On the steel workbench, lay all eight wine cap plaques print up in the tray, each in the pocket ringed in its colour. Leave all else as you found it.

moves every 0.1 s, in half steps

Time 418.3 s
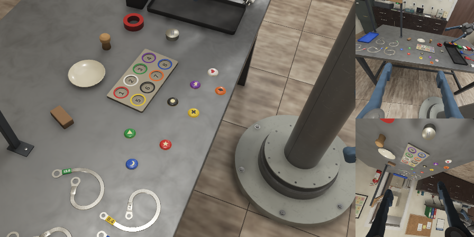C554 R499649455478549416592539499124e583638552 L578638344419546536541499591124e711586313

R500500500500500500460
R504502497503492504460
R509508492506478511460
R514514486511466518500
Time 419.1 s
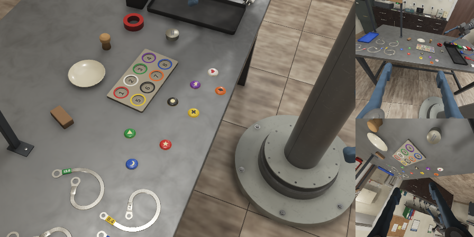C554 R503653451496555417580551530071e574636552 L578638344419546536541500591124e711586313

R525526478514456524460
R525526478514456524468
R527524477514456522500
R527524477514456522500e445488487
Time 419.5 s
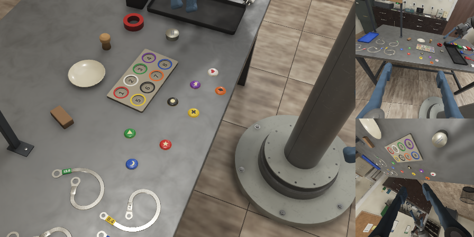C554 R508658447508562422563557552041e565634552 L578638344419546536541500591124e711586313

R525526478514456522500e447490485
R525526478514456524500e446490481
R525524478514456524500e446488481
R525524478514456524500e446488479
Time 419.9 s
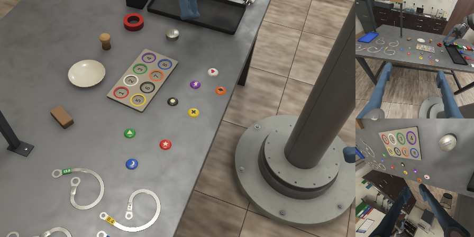C554 R512662443518570431540559570026e557632549 L578638344419546536541500591124e711586313

R525524478514456522500e445490475
R523526478514456522500
R523526478514456522500
R523526480514456524500
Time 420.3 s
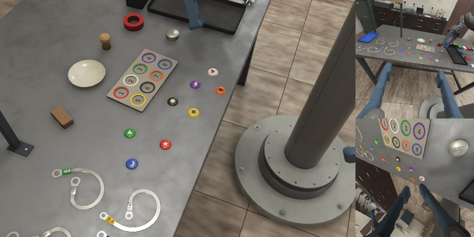C554 R515665440524577440517557580026e548631545 L578638344419546536541500591124e711586313

R523524480514456524500
R523524478514456524500e459504458
R523524478514458522500e462508454
R523526478514458522500e465512451
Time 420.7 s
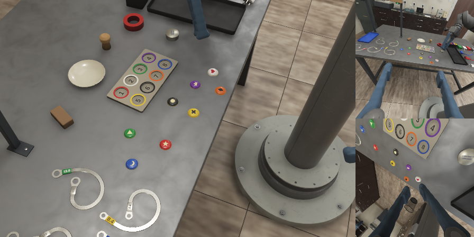C554 R519670436527585455486550586026e541631539 L578638344419546536541500591124e711586313

R521526478514456522500e467510451
R519528481514456524500e469512448
R519528481514456524500e473514448
R519530481514456524500e477516447
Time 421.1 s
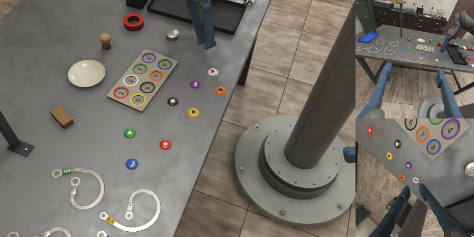C554 R522675432525592469459539582026e535632531 L578638344419546536541500591124e711586313

R517530481514456522500e481516446
R515532483514456522500e483516446
R516532485514456522500e487518447
R514534486514456524500
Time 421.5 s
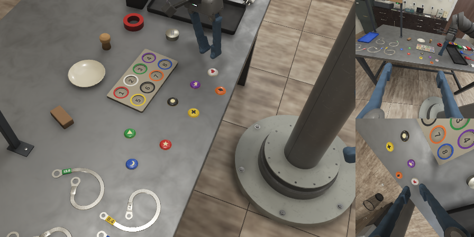C554 R525679430520596480438528573026e532635522 L578638344419546536541500591124e711586313

R514534486514456524500
R512536486514456524500
R510536488514458522500
R509534490514458522500
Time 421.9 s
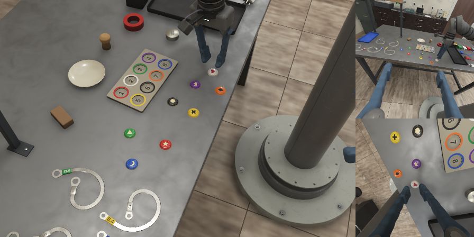C554 R527686428509599493417511555026e531638514 L578638344419546536541500591124e711586313

R505528493514458522500e508520462
R503520493509464519500e507516470
R501510496506478513500e505510483
hold
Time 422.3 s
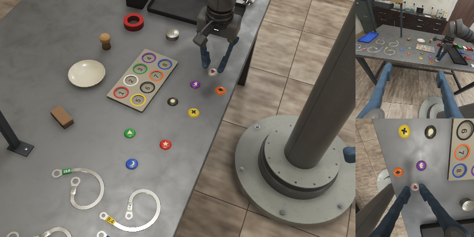C554 R527689427500600500408500539026e532641509 L578638344419546536541499591124e711586313

hold
hold
R500504502
R500518502
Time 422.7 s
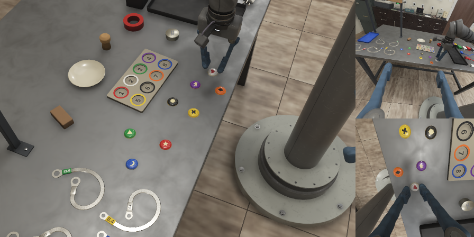C554 R527689427500600500408500539026e532641508 L578638344419546536541499591124e711586313

R501532504
R500534502
R502526502
R513514496
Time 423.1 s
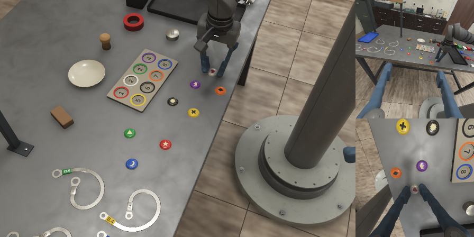C554 R527694427500600500408500539026e535643509 L578638344419546536541499591124e711586313

R529506489
R546504482e515516481
R559504476e518520475
R563504475
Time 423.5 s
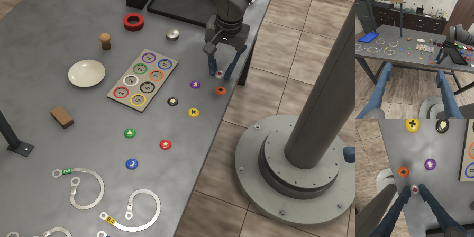C554 R534694425499600500408499539025e536644507 L578638345419546536541500591124e711586313

R559504476
R548504482
R540504485
R533502488
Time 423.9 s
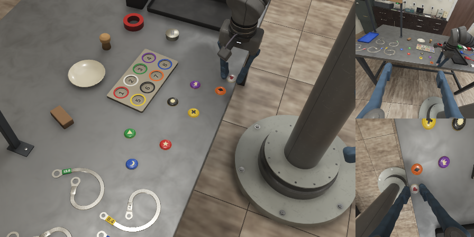C554 R541694422499600500408499539026e537646503 L578638344419546536541500591124e711586314

R521502492
R515502493
R509502494
hold
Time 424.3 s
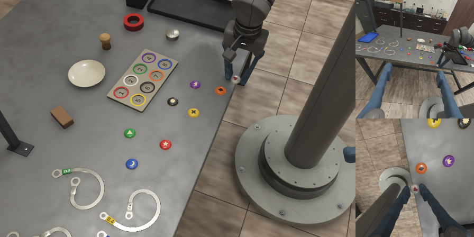C554 R543694421499600500408499539026e538647502 L578638344419546536541500591124e711586313

R504504497
hold
hold
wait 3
R496496503
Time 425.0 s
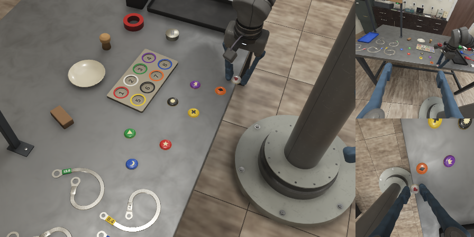C554 R543694420499600500408499539026e538647502 L578638344419546536541500591124e711586313

R494490503500498500500
R500488500506498513500
R507488495511500529500
R514492489517500542500e455472424
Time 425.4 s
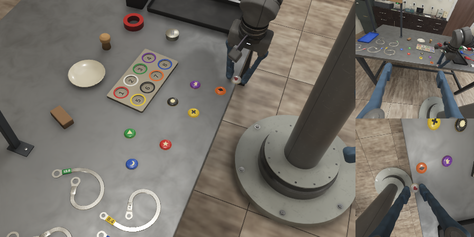C554 R544693420491600504408490539026e536646499 L578638344419546536541500591124e711586313

R515496491518500548500e435452403
R509500494520500549500e424432385
R508504497520500547500e427418366
R506506497520500547500e437404344
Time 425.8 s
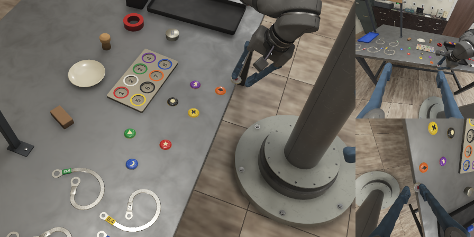C554 R546693419468594513414465536026e525637482 L578638344419546536541500591124e711586313

R502508500520500547500e454394325
R500508502520500549500e481388313
R499508504520502549500e512392307
R495506505520502549500e543400310
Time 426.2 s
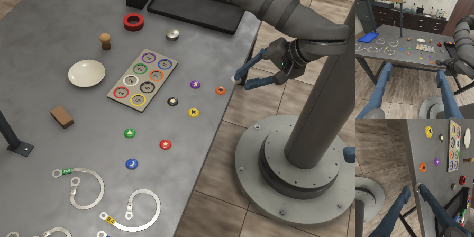C554 R547694419441577524429436529026e520620453 L578638344419546536541500591124e711586313

R493504505520502547500e571412322
R490500504520502547500e594426336
R492496503520502547500e608448360
R492494503520502547500
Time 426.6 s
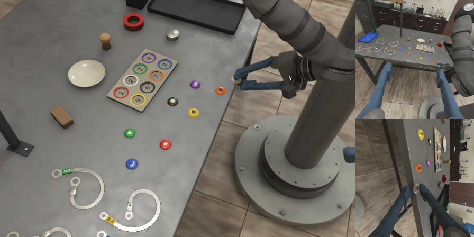C554 R545694420422554532450416521026e532607425 L578638344419546536541499591124e711586313

R494492503520502547500e614498416
R492490503518502548500e594532454
R490492502517502542500e563550487
R492496501511502527500e533544505
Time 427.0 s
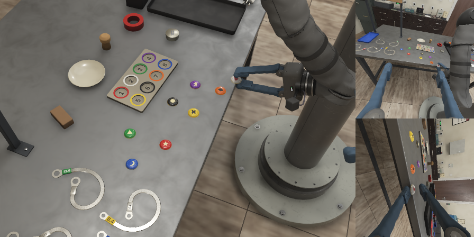C554 R543693420412529538474404511026e548610415 L578638344419546536541499591124e711586313

Re513526506
hold
hold
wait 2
R496500499500500500481
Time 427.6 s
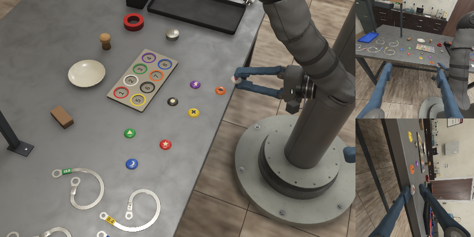C554 R543693420411526538477403510026e550613415 L578638344419546536541499591124e711586314

hold
hold
hold
hold
R494500503
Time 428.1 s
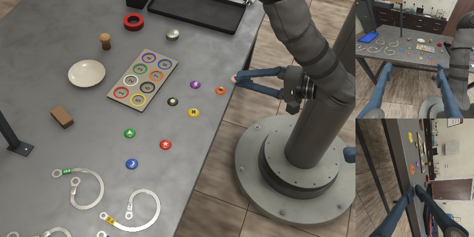C554 R543693420411526538476403510004e550613415 L578638344419546536541499591124e711586314

R494500503500500500497
hold
hold
R491488506499498496500
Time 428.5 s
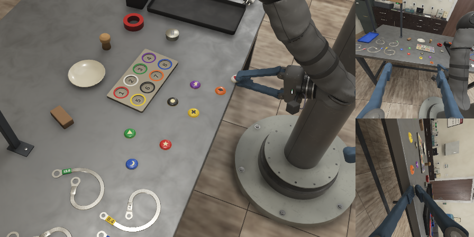C554 R543693420411526538476403510003e550613415 L578638344419546536541499591124e711586313

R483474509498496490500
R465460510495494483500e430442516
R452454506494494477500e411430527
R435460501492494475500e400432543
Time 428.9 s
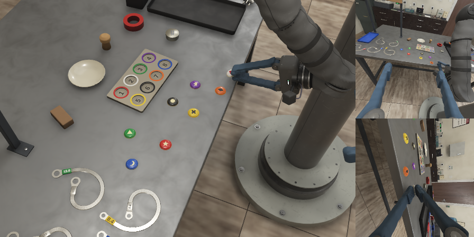C554 R540689421412532535470405511003e541606417 L578638344419546536541499591124e711586313

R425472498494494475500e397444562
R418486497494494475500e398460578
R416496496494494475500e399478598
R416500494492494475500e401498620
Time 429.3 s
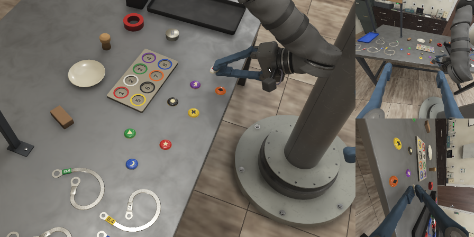C554 R526684421417547530455412514003e524598429 L578638344419546536541499591124e711586313

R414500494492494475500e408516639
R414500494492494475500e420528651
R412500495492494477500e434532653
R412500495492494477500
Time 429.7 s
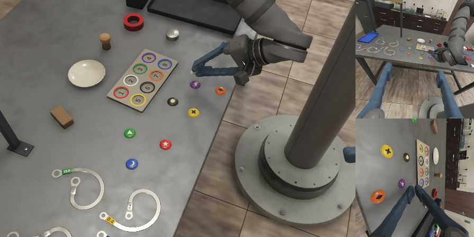C554 R513684420425561526442420516003e510601453 L578638344419546536541499591124e711586313

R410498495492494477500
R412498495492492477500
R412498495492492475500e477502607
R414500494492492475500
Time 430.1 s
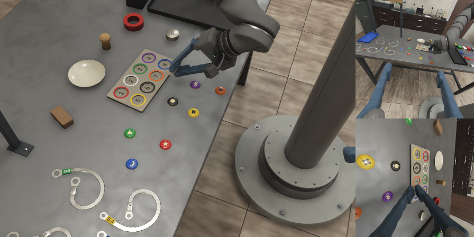C554 R498684419433571521431430518003e505603472 L578638344419546536541499591124e711586314

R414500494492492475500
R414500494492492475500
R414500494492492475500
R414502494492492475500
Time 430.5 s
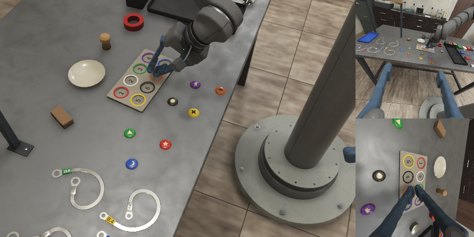C554 R484684419443581516421441518003e503601484 L578638344419546536541499591124e711586313

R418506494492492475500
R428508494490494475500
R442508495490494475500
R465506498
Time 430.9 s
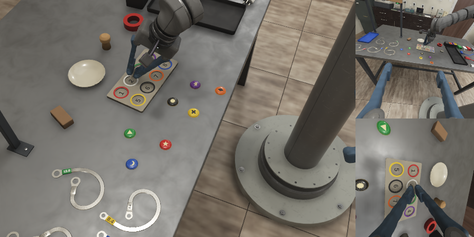C554 R472685418455589510413454517003e503598490 L578638344419546536541500591124e711586314

hold
hold
hold
hold
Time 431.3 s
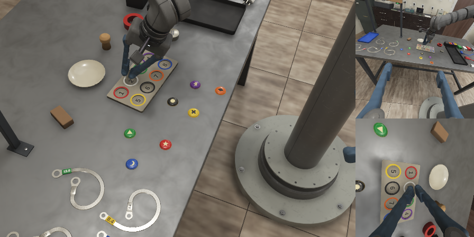C554 R470686418458590508411457517003e502598491 L578638344419546536541500591124e711586313

R498508500
R496516503
R496520503
R496516503
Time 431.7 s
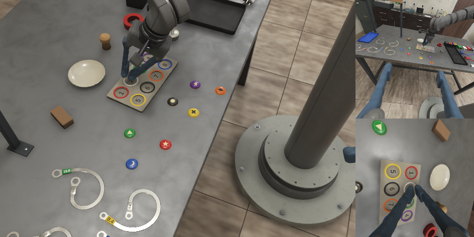C554 R469688418458590508411457517003e503599491 L578638344419546536541500591124e711586313

R496510501
R496506499500500498500
hold
hold
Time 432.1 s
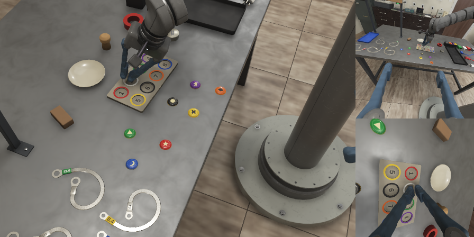C554 R469689418459591508411458517003e503600491 L578638344419546536541499591124e711586313

R500500500
hold
hold
R500500500500500500520
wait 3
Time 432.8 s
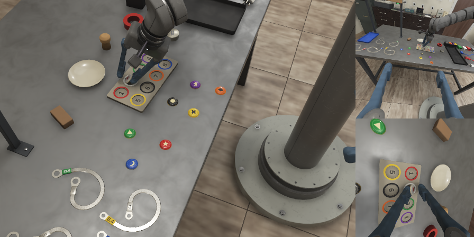C554 R469689418459591508411458517026e503600491 L578638344419546536541499591124e711586313

hold
hold
R502500500
R508504499
R514506498
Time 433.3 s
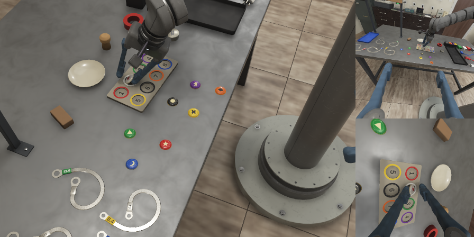C554 R469689418459591508411458517026e503600491 L578638344419546536541499591124e711586313

R516504499
R518502497
R518500497
hold
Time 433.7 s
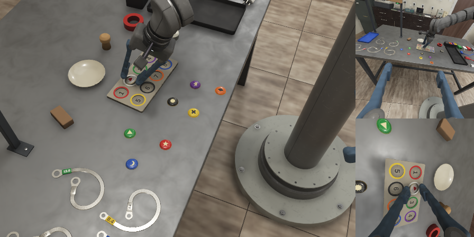C554 R472690418459591508411458517026e503600490 L578638344419546536541499591124e711586313

R496500501
R484500503
R478500504
R484496503
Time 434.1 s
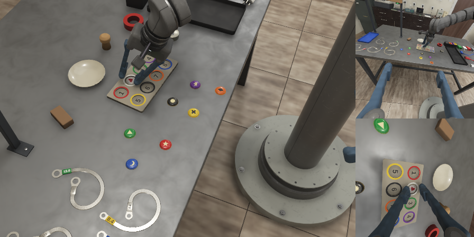C554 R470690418459591508411458517026e503600491 L578638344419546536541499591124e711586313

R492486501
R516482499499502496500
R554484495496506488500
R592490491495508483500
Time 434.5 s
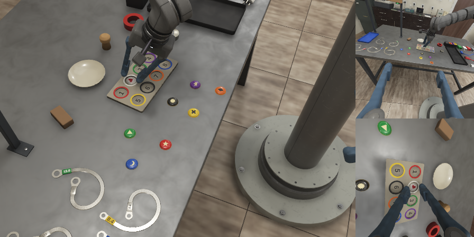C554 R474687418462592507410461519026e503599491 L578638344419546536541499591124e711586313

R618494488494510479500
R633498486494512475500
R639500485494512475500e500498486
R643502484493512473500
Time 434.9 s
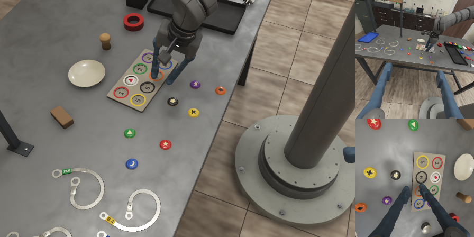C554 R495687415474596505407474526026e503599491 L578638344419546536541499591124e711586313

R643502484494512475500
R643502484493512473500
R643504484495512472500
R632508486493512473500
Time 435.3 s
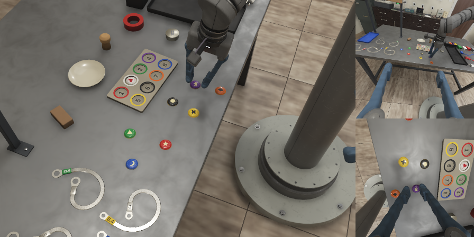C554 R518687412488599503406488533026e503600488 L578638344419546536541499591124e711586313

R613512487493512473500
R582512492494510479500
hold
R520504497499504492500
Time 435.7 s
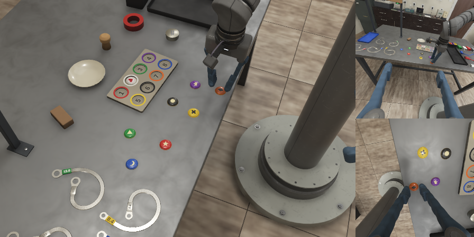C554 R531689410499600500408499538026e504603486 L578638344419546536541499591124e711586313

R506502499
hold
hold
R500516502
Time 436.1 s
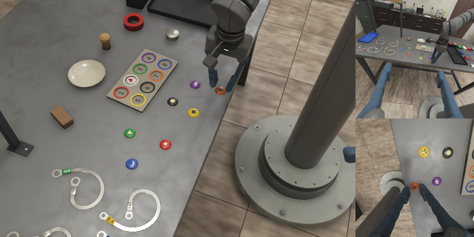C554 R531689410500600500408500539026e504604487 L578638344419546536541499591124e711586313

R500532502
R500536502
R502526500
R513514496
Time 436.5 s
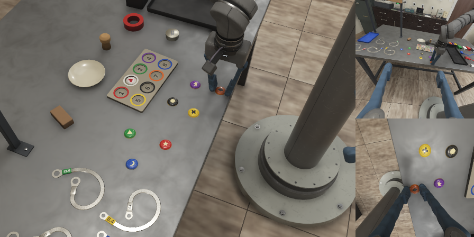C554 R532694410500600500408500539026e505606486 L578638344419546536541500591124e711586313

R525506490
R531502489
R531502489
R527500489
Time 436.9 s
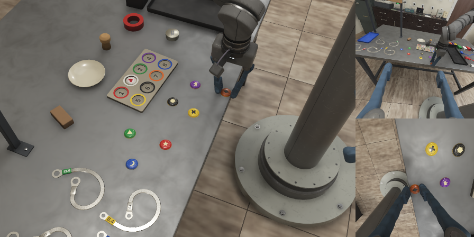C554 R535694409500600500408500539026e506607484 L578638344419546536541500591124e711586313

R519500493
R513500494
R508502497
hold
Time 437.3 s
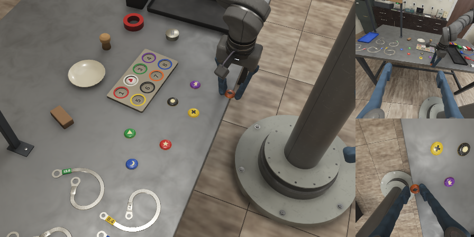C554 R538694408500600500408500539026e506608482 L578638344419546536541500591124e711586314

hold
hold
R496496503
R494490503500500502500
R500488500507500515500
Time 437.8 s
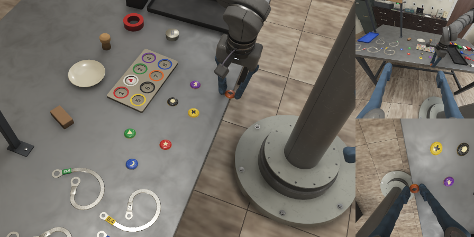C554 R537693408500600500408499539026e506607482 L578638344419546536541500591124e711586313

R507490495513500530500
R515494491517500542500
R513496492518500548500
R511500494518500550500
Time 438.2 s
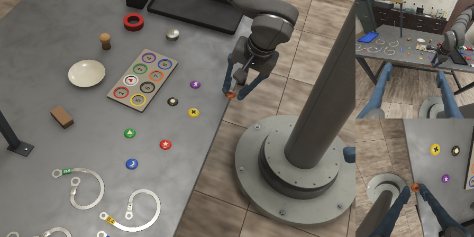C554 R539693407481598508410480538026e507606469 L578638344419546536541500591124e711586313

R509502494520500549500
R505504495521500551500
R504506497520500549500
R502508498518498550500
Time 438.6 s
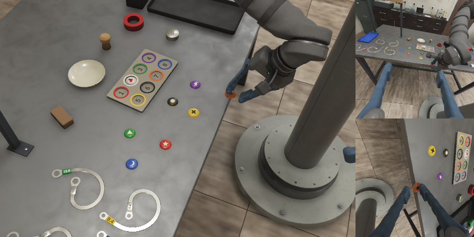C554 R541693406453586520421448533026e514604447 L578638344419546536541500591124e711586313

R502508500518498550500
R500506500520500549500
R498504500520500549500
R494500501520500549500
